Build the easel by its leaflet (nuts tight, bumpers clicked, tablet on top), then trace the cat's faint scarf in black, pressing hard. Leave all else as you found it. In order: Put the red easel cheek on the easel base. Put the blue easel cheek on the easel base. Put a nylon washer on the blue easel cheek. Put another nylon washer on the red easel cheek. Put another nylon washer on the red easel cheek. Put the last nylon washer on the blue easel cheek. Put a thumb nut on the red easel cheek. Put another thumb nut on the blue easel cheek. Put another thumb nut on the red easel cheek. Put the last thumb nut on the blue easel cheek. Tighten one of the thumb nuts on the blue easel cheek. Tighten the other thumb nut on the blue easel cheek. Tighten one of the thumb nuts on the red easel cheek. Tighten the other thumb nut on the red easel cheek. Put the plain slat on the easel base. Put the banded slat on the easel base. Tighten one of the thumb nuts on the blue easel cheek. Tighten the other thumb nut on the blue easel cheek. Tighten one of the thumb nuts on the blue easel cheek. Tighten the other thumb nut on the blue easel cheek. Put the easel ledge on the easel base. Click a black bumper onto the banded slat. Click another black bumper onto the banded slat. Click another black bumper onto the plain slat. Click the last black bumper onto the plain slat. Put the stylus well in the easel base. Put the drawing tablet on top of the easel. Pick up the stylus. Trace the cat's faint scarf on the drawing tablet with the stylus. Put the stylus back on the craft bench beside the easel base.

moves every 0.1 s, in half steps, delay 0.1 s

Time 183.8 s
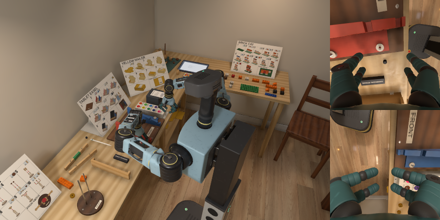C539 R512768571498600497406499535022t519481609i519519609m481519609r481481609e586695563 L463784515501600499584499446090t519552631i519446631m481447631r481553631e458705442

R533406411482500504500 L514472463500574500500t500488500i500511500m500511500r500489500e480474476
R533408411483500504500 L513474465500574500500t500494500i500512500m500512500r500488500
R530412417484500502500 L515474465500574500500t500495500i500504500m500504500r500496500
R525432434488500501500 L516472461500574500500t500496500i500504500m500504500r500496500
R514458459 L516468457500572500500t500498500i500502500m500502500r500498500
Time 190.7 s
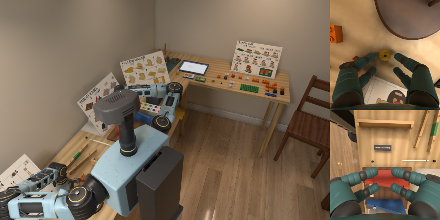C539 R438746512495599484406501535022t519481609i519519609m481519609r481481609e518693523 L373799428500600500513500401038t519527631i519472631m481473631r481527631e363706362

Lt500495500i500505500m500505500r500495500
Lt500496500i500505500m500505500r500495500
L500498498t500496500i500505500m500505500r500495500
Lt500496500i500505500m500505500r500495500e500496504
Lt500501500i500505500m500505500r500495500
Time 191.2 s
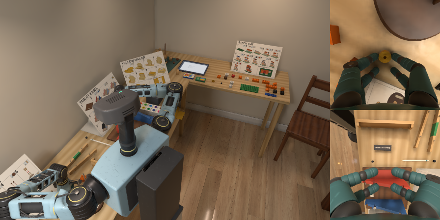C539 R439746512495599484406501535022t519481609i519519609m481519609r481481609e518693523 L373800428500600500513500401024t519520631i519479631m481481631r481519631e363707363

Lt500501500i500500499m500505500r500495500
Li500499500m500505500r500495500
Lm500505500r500495500
Lm500505500r500495500
Lm500505500r500495500
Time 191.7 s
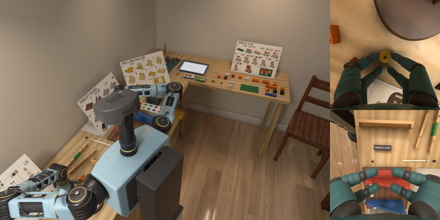C539 R439746512495599484406501535022t519481609i519519609m481519609r481481609e518693523 L373800428500600500513500401026t519521631i519479631m481488631r481512631e363706363

Lm500505500r500495500
Lm500505500r500495500
Lm500505500r500495500
Lt500494498i500510497m500508496r500492496
Lt500482493i500528488m500524485r500476485
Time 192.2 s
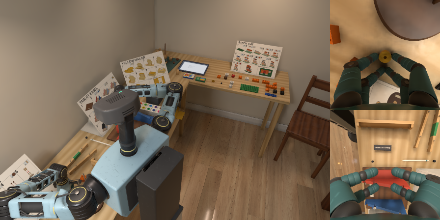C539 R439746512495599484406501535022t519481609i519519609m481519609r481481609e518693523 L373800428500600500513500401024t519520631i519480631m481493631r481506631e363706363

Lt500472486i500541475m500536471r500464471
Lt500470484i500542471m500538467r500462467
Lt500472485i500541472m500537468r500463468
Rt500499503i500502503m500502503r500499503 Lt500487494i500521486m500533475r500467475
Rt500489513i500511513m500512513r500489513
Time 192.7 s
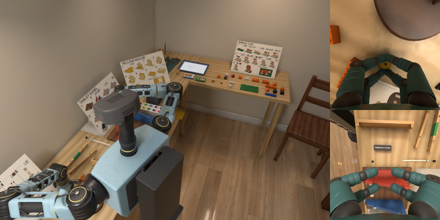C539 R439746512495599484406501535023t519480610i519519609m481519610r481480610e518693523 L373800428500600500513500401000t519507625i519497625m481497629r481503629e363706363

Rt500474520i500528521m500529521r500472521
Rt500463518i500539519m500539519r500460518 Lt500486493i500522486m500534474r500466474
Rt500466509i500535510m500534510r500465510
Ri500520503r500479503 Lt500485493
Rt500491499i500511499m500511499r500490499 Lt500486493i500522485
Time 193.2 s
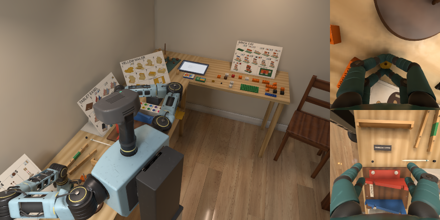C539 R439746512495599484406501535104t519439632i519559632m481559632r481441632e518693523 L373800428500600500513500401000t519507626i519497625m481496630r481504630e363706363

Rr500496499 Lt500486492r500466473
Lt500487492i500521485m500533473r500467473
R501504508502514500500t500512500i500488500m500488500r500511500 L498486496t500484490i500525481m500535469r500464469
R506516525504540498500 L499458492t500506505i500493505m500498501r500502501
R508526539506566497500t500511500i500488500m500489500r500511500 L494422481
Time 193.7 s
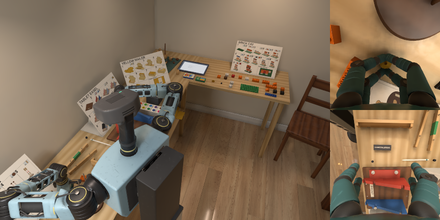C539 R439747514494599485409500542097t519444632i519557632m481557632r481443632e519693523 L373798428500600500513500401000t519508627i519496626m481496630r481504630e363705362

R510528543509580495500t500511499i500489499m500489499r500510499 L487392467t500504504i500495505e498444441
R510528541509584493500t500511500i500489500m500489500r500510500e506508499 L479376452t500498501i500499502e503438424
R509522533507572495500t500511500i500488500m500489500r500511500e504500496 L479388450t500496500i500502501r500498499
R504512520504546496500t500506500i500489500m500488500r500511500 L485428464t500495500i500504500m500503499r500497499
R501504508t500505500i500495500m500495500r500509500 Lt500495500i500504500
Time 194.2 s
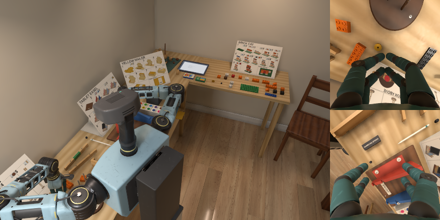C539 R440752522492599493443501582066t519459631i519541631m481542631r481457631e521694522 L370776420499600501513501401000t519508631i519493631m481493632r481507631e363695348

Rt500505500i500495500m500495500r500504500 Lt500494497i500509496m500511495r500489495
Rt500501500i500498500m500499500 Lt500485492i500523487m500525486r500475486
Rt500505499i500491499m500491499r500507499 Lt500492496i500514493m500516493r500484493
Rt500501500i500499500m500499500r500501500 Lt500498499i500505498m500507497r500493497
Rt500501500m500499500r500501500 L502500504500482500500t500503500i500499499m500501498r500499498
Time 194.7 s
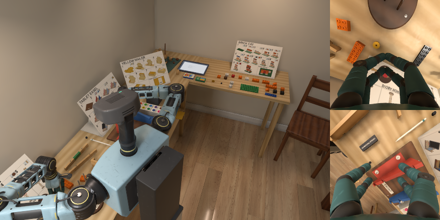C539 R440753522492599494445501584054t519464631i519534631m481535631r481465631e521694522 L370775420500600500513500401000t519506630i519495631m481494631r481506631e363695347

L503502512500456500500t500517501i500484501m500485500r500515500
L502506518500434500500t500528501i500471501m500471500r500529500
L502508518500424500500t500526500i500471500m500470500r500530500
L502510516502422500500m500480499r500520499
L503514512502422500500i500491499r500509499e498508520
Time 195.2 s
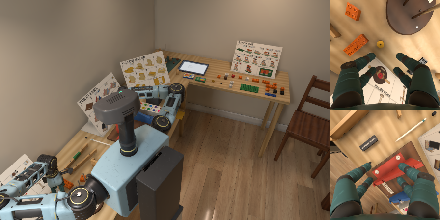C539 R440753523492599494445501583056t519464631i519536631m481536631r481464631e521694522 L370776423500600500553500415053t519535631i519466631m481466631r481534631e363696351

L503524510502432500500e496510520
L501536506500448500500m500499500e496512522
L502534504500468500500t500499500
L502524500m500501500
hold
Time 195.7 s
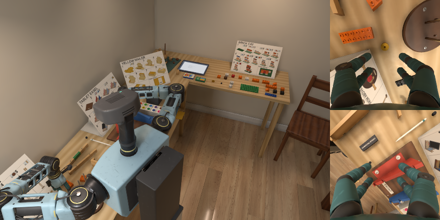C539 R440753522492599494445501583057t519464631i519536631m481536631r481464631e521694522 L370782425500600499579500438057t519537631i519463631m481463631r481537631e362698354

Lr500499500
hold
hold
L500526498t500498500i500502500m500502500r500498500
L500552498t500495500i500505500m500505500r500495500
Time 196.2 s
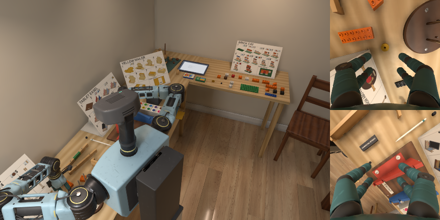C539 R440752522492599494445501583057t519464631i519536631m481536631r481464631e521694522 L370783425500600500579500439056t519536631i519463631m481464631r481536631e362699355

L500574498r500495500
L500578498t500495500i500505500m500505500r500495500
L500568496t500495500i500505500m500505500r500495500
L502552496t500495500i500505500m500505500r500495500
L500530496t500495500i500505500m500505500r500495500
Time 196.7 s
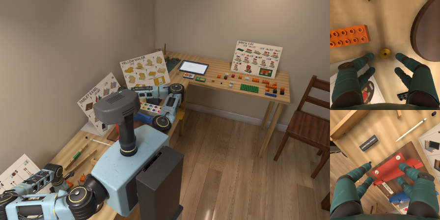C539 R440753522492599494445501583057t519464631i519536631m481536631r481464631e521694522 L370798425500600499579500439041t519528631i519471631m481471631r481529631e363706358

Lt500495500i500505500m500505500r500495500
L500504498t500495500i500505500m500505500r500495500
Lt500495500i500505500m500505500r500495500
Lt500495500i500505500m500505500r500495500
Lt500495500i500505500m500505500r500495500
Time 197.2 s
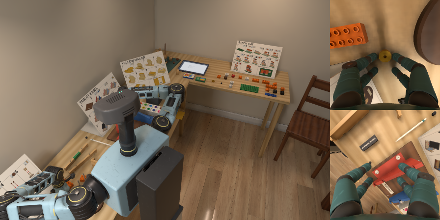C539 R440752522492599494445501583057t519464631i519536631m481536631r481464631e521694522 L370800425500600500579500439027t519520631i519477631m481478631r481522631e363707359

Lt500495500i500505500m500505500r500495500
Lt499500500i500501500m500505500r500495500
Lm500505500r500495500
Lt500501500m500505500r500495500
Lm500505500r500495500
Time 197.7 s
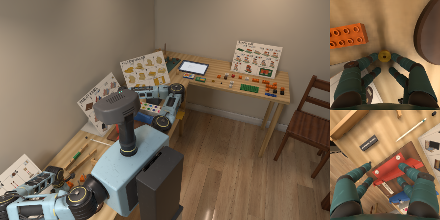C539 R440753522492599494445501583057t519464631i519536631m481536631r481464631e521694522 L370800425500600500579500439025t518520631i519479631m481485631r481515631e363707359

Lm500505500r500495500
Lm500505500r500495500
Lm500505500r500495500
Lm500505500r500495500
Lm500505500r500495500
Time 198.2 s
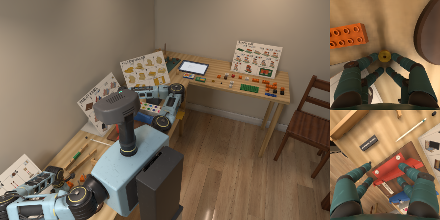C539 R440753522492599494445501583057t519464631i519536631m481536631r481464631e521694522 L370800425500600500579500439025t519520631i519479631m481491631r481509631e363707359

Lt500494498i500509497m500507497r500493497
Lt500482493i500527488m500523486r500477486
Lt500472486i500540476m500535472r500465472
Lt500471484i500543472m500537468r500462468
R503506508500514498500 L500484496t500471484i500543471r500463468
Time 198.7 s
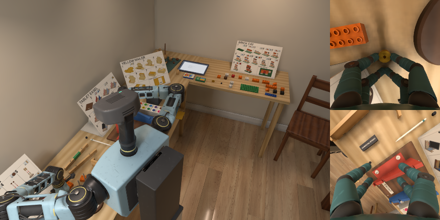C539 R440753522492599494445501583057t519464631i519536631m481536631r481464631e521694522 L370800425500600500579500439019t519517630i519481631m481495630r481505630e363707359

R506516525502538496500 L501456494t500472485e497472486
R508526541505560492500 L495422485e497454466
R510528545505574490500 L491394471
R509530549505580488500 L486376458
R511532551503582488500 L481368448
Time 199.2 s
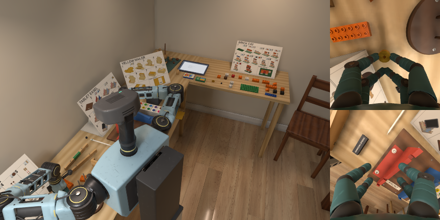C539 R441758530496600498482501598057t519464631i519536631m481536631r481464631e520695522 L369784421499600500579501439019t519516630i519481631m481495630r481505630e363699350

R508528543503568490500 L478366442
R505516527503542494500 L478366440
R503506510 L478366438e529460424
L480366438
L480372440
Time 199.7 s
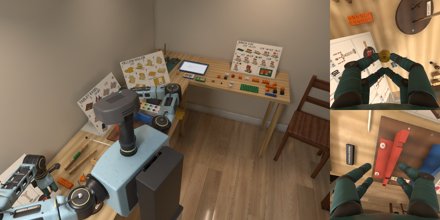C539 R442761536500600500513500599057t519464631i519536631m481536631r481464631e517695523 L364759410499600501579501439019t519516630i519481631m481495630r481505630e367692336

L481380444
L484408456
L490444475
hold
hold
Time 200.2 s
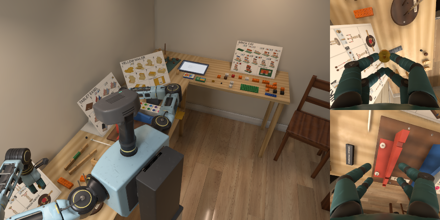C539 R443761536500600500513500599057t519464631i519536631m481536631r481464631e517695523 L361739401500600500579500439019t519516630i519481631m481495630r481505630e373688325

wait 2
R502498498
hold
R502498500
R504498500
hold
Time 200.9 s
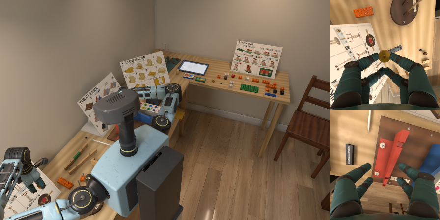C539 R443761536500600500513500599057t519464631i519536631m481536631r481464631e517695523 L361739401500600500579500439019t519516630i519481631m481495630r481505630e373688326

hold
hold
hold
B500495500
B499487500
L504498500 B499476500
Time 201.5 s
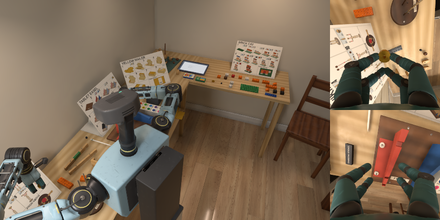C539 R443761537500600500513500599057t519464631i519536631m481536631r481464631e519695525 L361739402500600500579500439019t519516630i519481631m481495630r481505630e374688327

B498467499
B498458499
B497450499
B497443500
R502500500 B496438499
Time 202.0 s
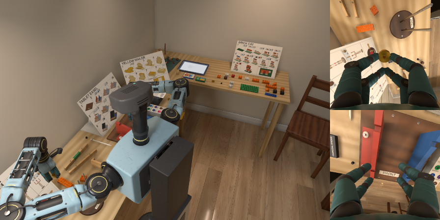C539 R458761555500600500513500599057t519464631i519536631m481536631r481464631e533695542 L376739420500600500579500439019t519516630i519481631m481495630r481505630e387688345

B496435499
B496432499
B497431499
Lt500473486i500543470 B497432499
B496434499
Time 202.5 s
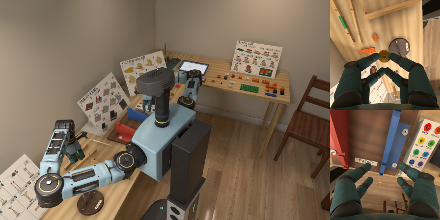C539 R480761583500600500513500599057t519464631i519536631m481536631r481464631e555695569 L398739448500600500579500438019t519516630i519481631m481495630r481505630e409688372

B496438500
B497443500
B498450499
B498458499
B498467499
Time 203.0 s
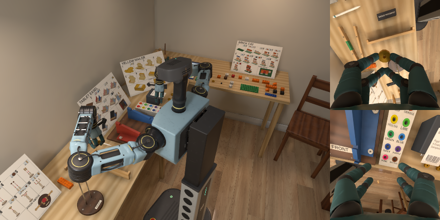C539 R498761605500600500513500599057t519464631i519536631m481536631r481464631e573695591 L415739470500600500579500438019t519516630i519481631m481495630r481505630e426688394

B498476500
B499485500
hold
hold
hold
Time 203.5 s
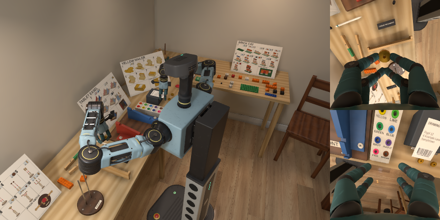C539 R503761610500600500513500599057t519464631i519536631m481536631r481464631e577695596 L420739476500600500579500438019t519516630i519481631m481495630r481505630e431688399

hold
hold
R515510528
R525520557500502500500
R537532592500506500500
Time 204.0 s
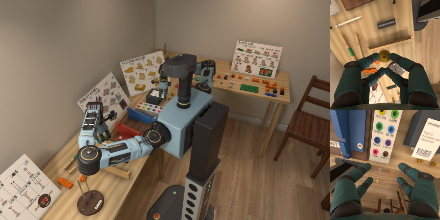C539 R504763614500600500514500599057t519464631i519536631m481536631r481464631e577696596 L419739475500600500579500438019t519516630i519481631m481495630r481505630e430688399

R545540613500508500500
R554544626502508500500
R557548632502508502500
R556550628502508500500
R551554619502508500500e451514511
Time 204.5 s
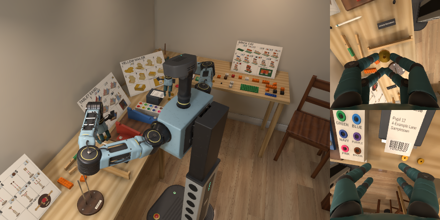C539 R514772639500600498519502598057t519464631i519536631m481536631r481464631e575698597 L419739475500600500579500438019t519516630i519481631m481495630r481505630e430688399

R537558592e449514509 Lt499473486i501544469
R526558563
R515542532
R507522513504500500500
hold
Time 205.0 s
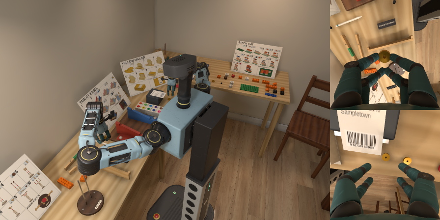C539 R520782653500600499522501598057t519464631i519536631m481536631r481464631e567701598 L419739475500600500579500438019t518516630i519481631m481495630r481505630e430688399

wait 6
R500498498
hold
hold
hold
R500524498t500505500i500495500m500495500r500505500
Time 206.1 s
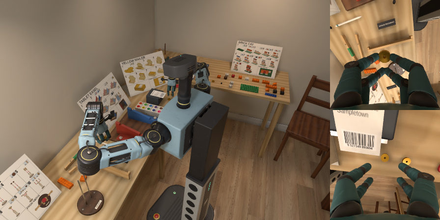C539 R520783653500600500522500598057t519464631i519536631m481536631r481464631e567701598 L419739475500600500579500438019t518516630i519481631m481495630r481505630e430688399

R502550498
R502574498t500505500i500495500m500495500r500505500
R502578498t500505500i500495500m500495500r500505500
R502568498t500505500i500495500m500495500r500505500
R502552498t500505500i500495500m500495500r500505500
